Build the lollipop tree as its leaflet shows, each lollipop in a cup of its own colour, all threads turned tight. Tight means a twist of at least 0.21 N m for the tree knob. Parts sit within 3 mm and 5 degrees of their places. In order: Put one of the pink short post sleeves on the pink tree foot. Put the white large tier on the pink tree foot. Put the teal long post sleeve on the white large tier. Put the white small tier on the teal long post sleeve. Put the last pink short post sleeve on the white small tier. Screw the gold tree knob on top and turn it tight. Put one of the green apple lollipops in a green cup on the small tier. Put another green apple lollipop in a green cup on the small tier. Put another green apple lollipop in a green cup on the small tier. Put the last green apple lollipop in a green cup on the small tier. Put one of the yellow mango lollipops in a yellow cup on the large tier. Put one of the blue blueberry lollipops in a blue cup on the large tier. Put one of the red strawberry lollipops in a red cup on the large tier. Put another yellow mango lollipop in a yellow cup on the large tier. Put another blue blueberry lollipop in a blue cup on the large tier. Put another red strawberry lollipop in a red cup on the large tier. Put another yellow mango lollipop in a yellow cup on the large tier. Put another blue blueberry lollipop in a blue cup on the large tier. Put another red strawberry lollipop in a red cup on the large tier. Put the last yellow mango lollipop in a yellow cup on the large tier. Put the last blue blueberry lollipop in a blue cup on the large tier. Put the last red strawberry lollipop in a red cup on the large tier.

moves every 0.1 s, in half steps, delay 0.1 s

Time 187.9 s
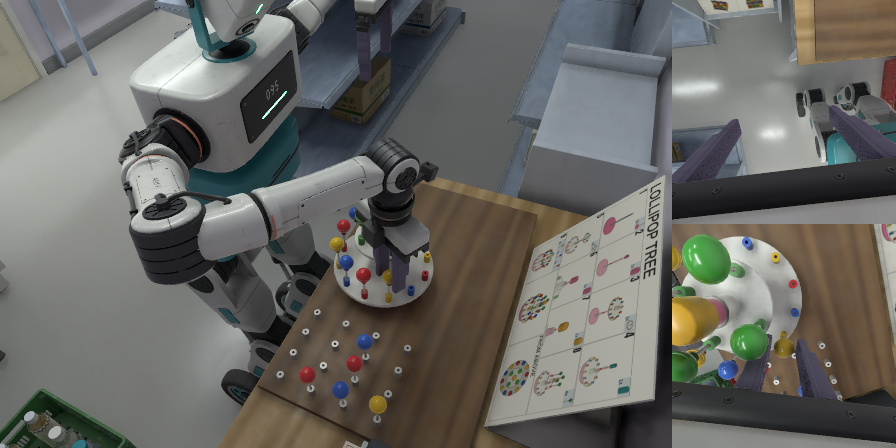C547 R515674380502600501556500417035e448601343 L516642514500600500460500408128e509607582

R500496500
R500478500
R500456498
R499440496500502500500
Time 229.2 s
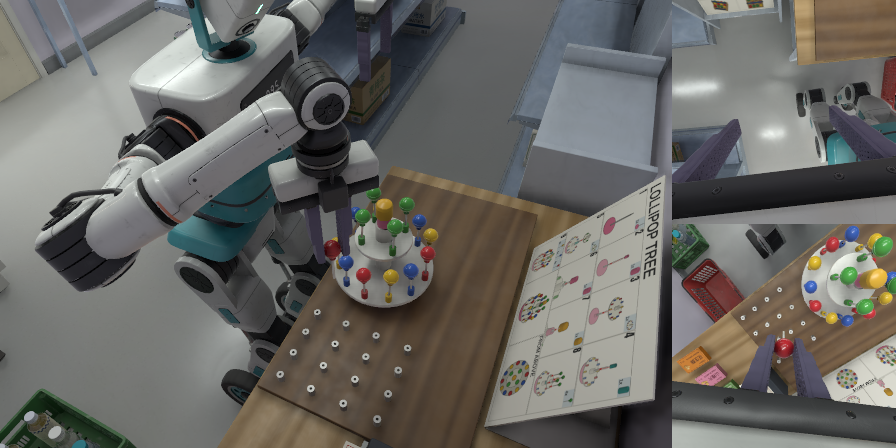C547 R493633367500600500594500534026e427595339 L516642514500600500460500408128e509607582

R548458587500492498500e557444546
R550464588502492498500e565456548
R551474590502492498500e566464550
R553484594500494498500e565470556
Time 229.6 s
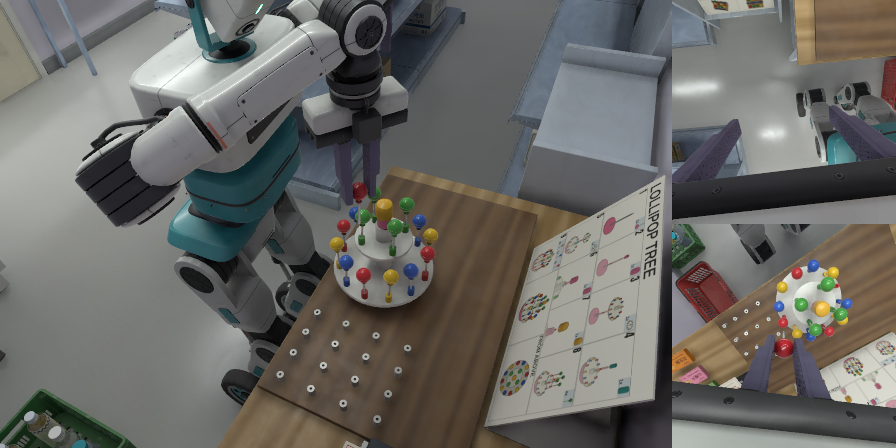C547 R504624386500600501592500539026e440582349 L516642514500600500460500408128e509607582

R553496594500494500500e567478558
R553508594500492500500e565486558
R549526590502492498500e560496553
R545546583502490498500e553506546
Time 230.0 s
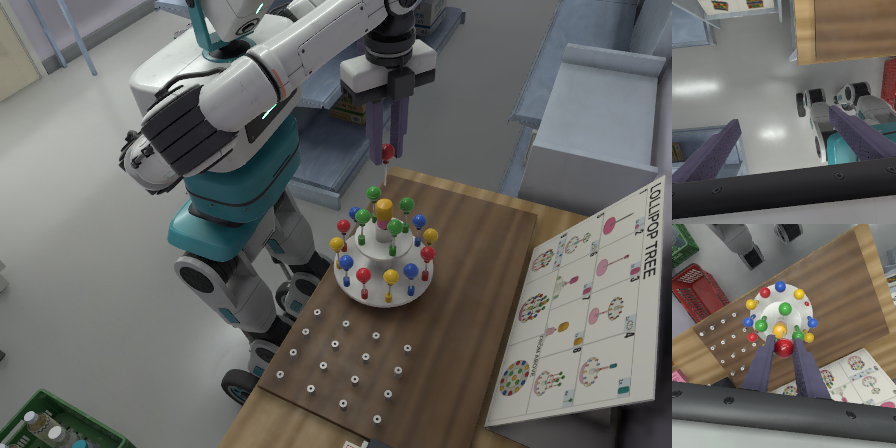C547 R515624408500600500590500544026e455576363 L516642514500600500460500408128e509607582

R535568565500490498500
R526588547500490498500
R516602525502492498500
R508606510502492498500
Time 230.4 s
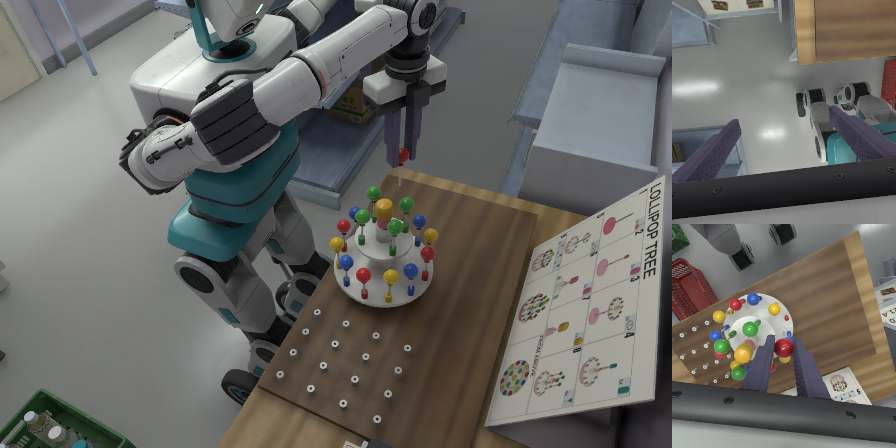C547 R523641421500600500586500551026e466580370 L516642514500600500460500408128e509607582

R502602502500492498500
R500594502500494500500
R500572500
R500548500500498500500
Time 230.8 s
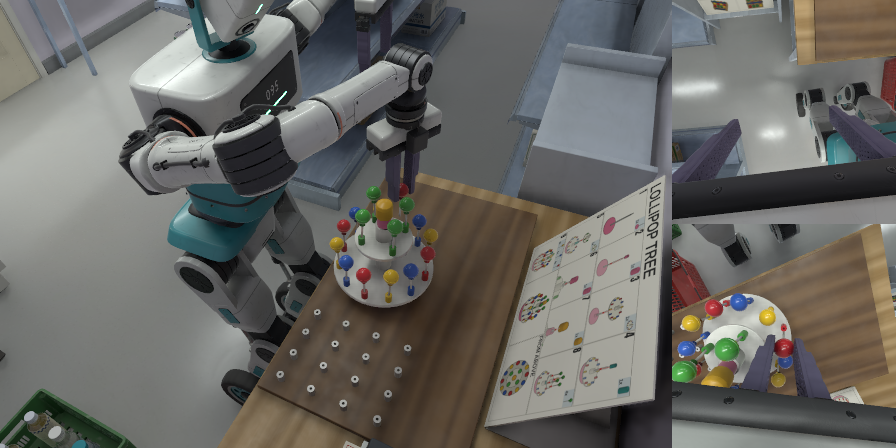C547 R523663422500600501583500555026e471590367 L516642514500600500460500408128e509607582

R500522498
hold
hold
R498500500
hold
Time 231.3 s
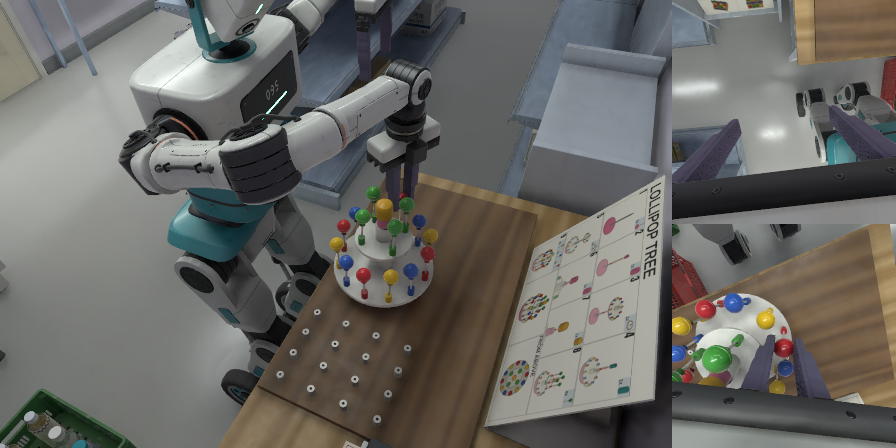C547 R523667422500600500583499556026e472592366 L516642514500600500460500408128e509607582

R500500500
R502506498
R505510497
R502508498
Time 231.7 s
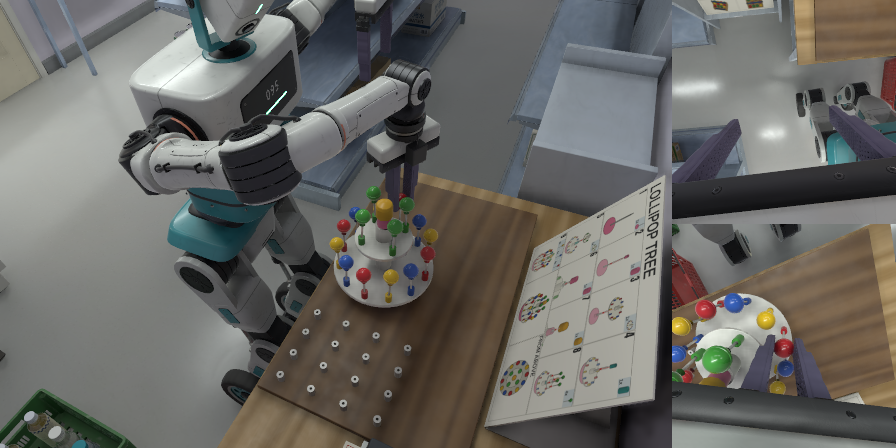C547 R523668421500600500583499556026e472593366 L516642514500600500460500408128e509607582

R500504500
R500508502
R500516502
R500524500
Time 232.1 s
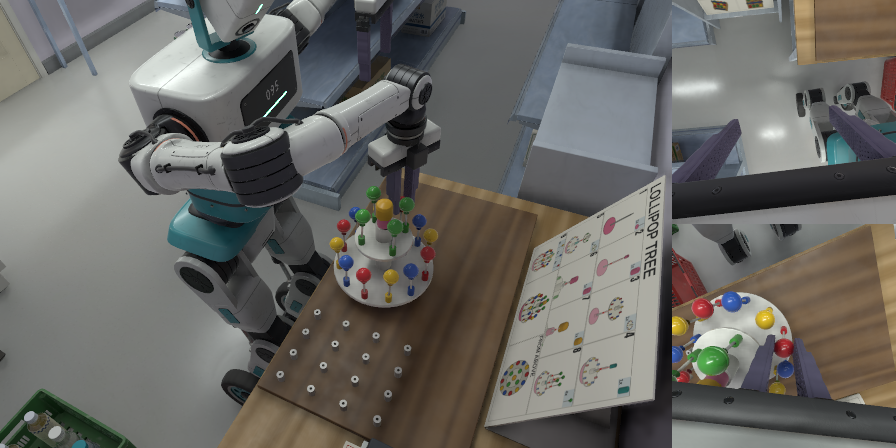C547 R524669421500600500583499556026e473594366 L516642514500600500460500408128e509607582

R500526500
R500516500
hold
hold
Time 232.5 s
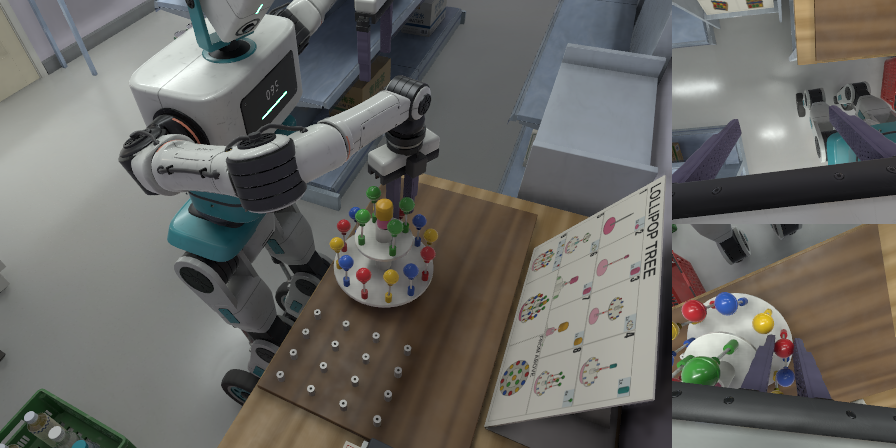C547 R524674421500600500583500556026e474596366 L516642514500600500460500408128e509607582

R500500500500500500510
hold
hold
hold
R500486500
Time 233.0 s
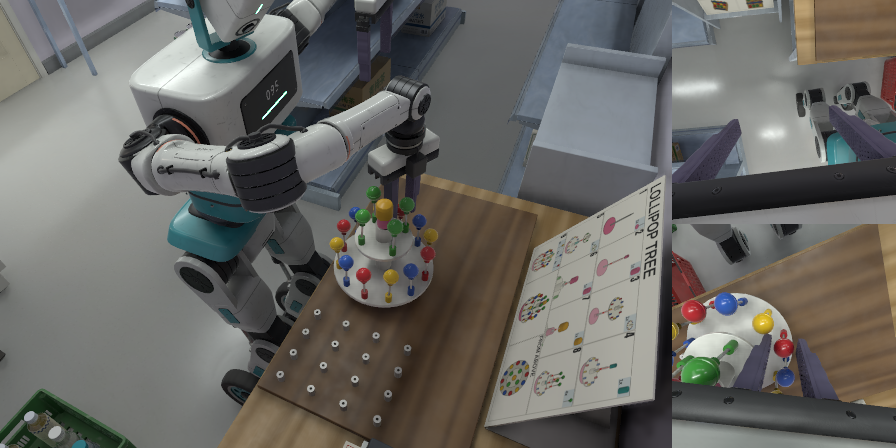C547 R524674421500600500583500556036e474596366 L516642514500600500460500408128e509607582

R500462500
R500434498
R500408500
R498396498
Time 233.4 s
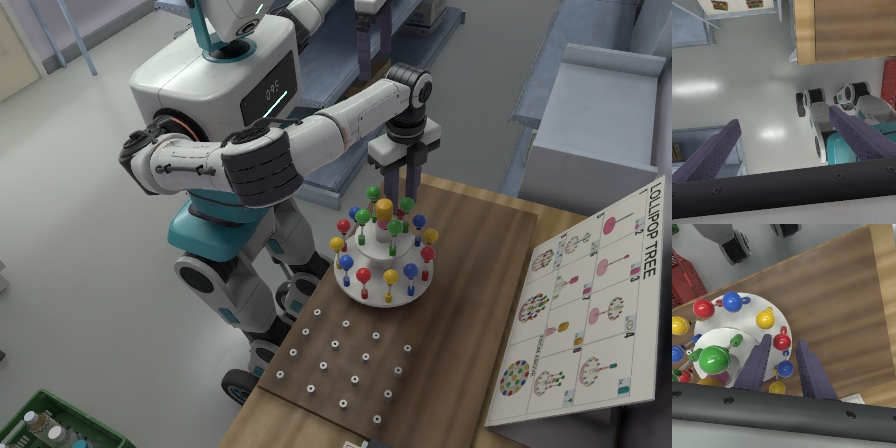C547 R524666421501600500583499556036e472593366 L516642514500600500460500408128e509607582

R493394491e478454510
R484404475500500500505e468460498
R471420454e457474476
R457448432500500500514e447488456
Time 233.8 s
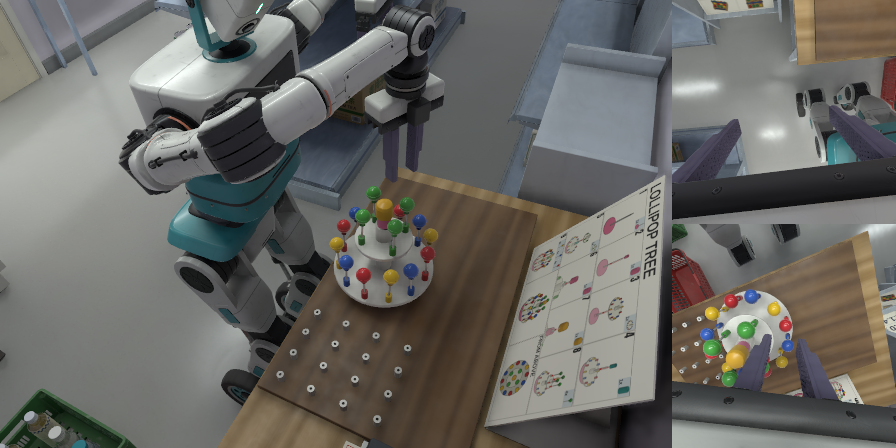C547 R522643419501600501583499556036e467583367 L516643515500600500460500408128e509607582

R448476416e437502440
R445496409500500502507e434514436
R445506409e431522439
R443510409e427528443
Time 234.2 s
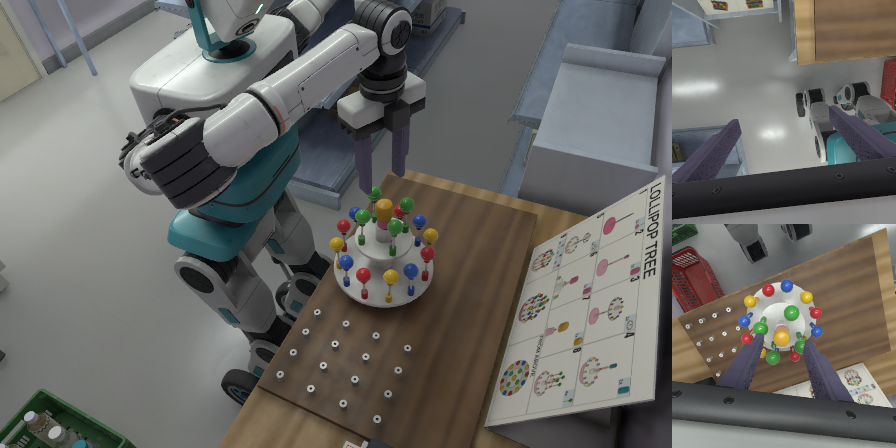C547 R511636401501600501583498556058e453584355 L516642514500600500460500408128e509607582

R443510409e426530449
R443510409e427534455
R443510409e426536461
R445510409498500502503e426536469
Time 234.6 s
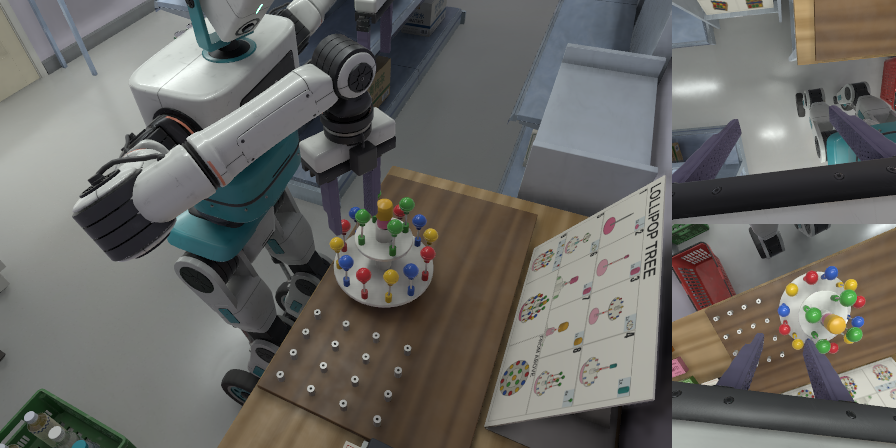C547 R498638381501600501583498556058e435591343 L516642514500600500460500408128e509607582

R446510412e431538474
R454520425e441538480
R467538446
R480546466
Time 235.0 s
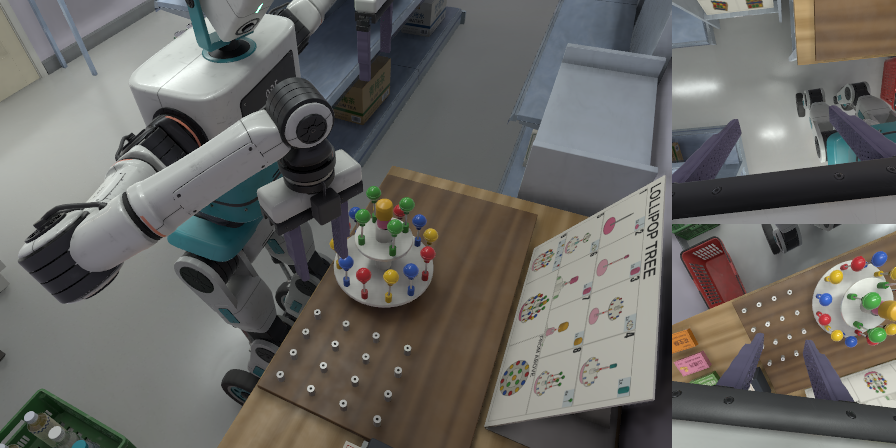C547 R487640364501600501583498556058e420599337 L516642514500600500460500408128e509607582

R492542486
R498530498
hold
hold
